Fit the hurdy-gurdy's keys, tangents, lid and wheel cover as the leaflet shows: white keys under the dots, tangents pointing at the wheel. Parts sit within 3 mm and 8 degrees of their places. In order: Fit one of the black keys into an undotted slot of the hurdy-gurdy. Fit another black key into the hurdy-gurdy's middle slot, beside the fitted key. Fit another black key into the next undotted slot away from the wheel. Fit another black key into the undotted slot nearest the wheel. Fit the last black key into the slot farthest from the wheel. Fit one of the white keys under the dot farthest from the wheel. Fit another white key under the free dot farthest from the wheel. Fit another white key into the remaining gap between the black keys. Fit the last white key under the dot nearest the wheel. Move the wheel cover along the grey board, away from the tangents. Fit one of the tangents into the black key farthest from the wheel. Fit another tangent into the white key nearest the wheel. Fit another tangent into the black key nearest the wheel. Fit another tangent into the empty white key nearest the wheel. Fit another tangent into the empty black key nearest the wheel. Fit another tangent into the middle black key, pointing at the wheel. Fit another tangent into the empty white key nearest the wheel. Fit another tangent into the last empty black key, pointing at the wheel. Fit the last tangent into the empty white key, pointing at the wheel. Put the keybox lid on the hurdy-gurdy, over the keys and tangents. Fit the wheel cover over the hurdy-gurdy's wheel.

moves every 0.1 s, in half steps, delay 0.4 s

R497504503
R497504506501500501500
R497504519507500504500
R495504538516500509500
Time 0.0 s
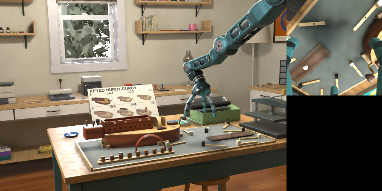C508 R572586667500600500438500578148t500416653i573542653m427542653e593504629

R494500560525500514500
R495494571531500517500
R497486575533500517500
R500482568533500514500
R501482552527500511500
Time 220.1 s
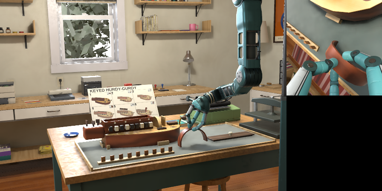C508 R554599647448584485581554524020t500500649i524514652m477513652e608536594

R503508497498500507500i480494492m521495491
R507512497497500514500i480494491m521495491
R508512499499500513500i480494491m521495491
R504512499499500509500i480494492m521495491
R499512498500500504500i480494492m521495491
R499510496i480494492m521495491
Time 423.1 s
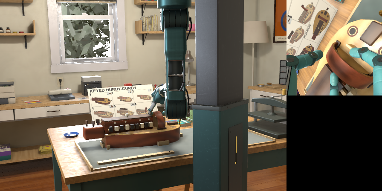C508 R514585687477576561528565430060t500465652i537521652m467519650e529563566

Rm479512501
Rm478513502
hold
R489500489m477513501
R489484489m476514501
R489464489
R494450494m486508499
R498438496m509495500
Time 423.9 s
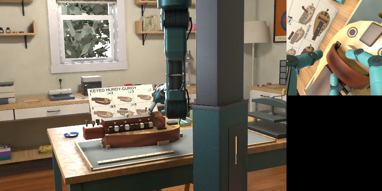C508 R515585688478575562528566430057t500465652i531518653m465520652e529563566

R502436496m519489500
R502444496m519489500
R498458496m513492499
R496474496m508495499
R498490496m506497500
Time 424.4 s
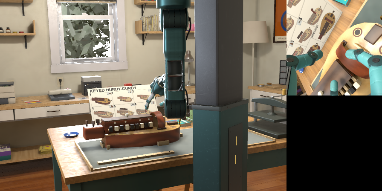C508 R513572687477576561528565429070t500465652i531518653m448530653e529563568

R500500496m505497500
hold
hold
hold
hold
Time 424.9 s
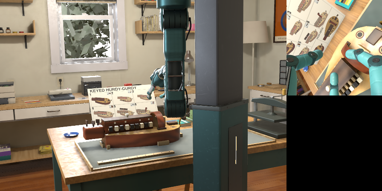C508 R513563687477576561528565429056t500465652i531518653m467519653e529563573

hold
hold
hold
hold
hold
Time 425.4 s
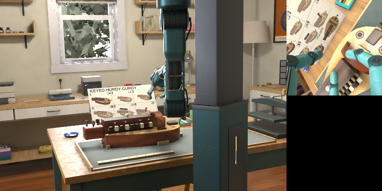C508 R513563687477576561528565429054t500465652i531518653m469518653e529563573

hold
hold
hold
hold
hold
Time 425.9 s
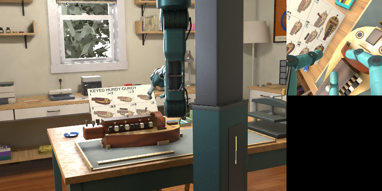C508 R513563687477576561528565429054t500465652i531518653m469518653e529563573

done
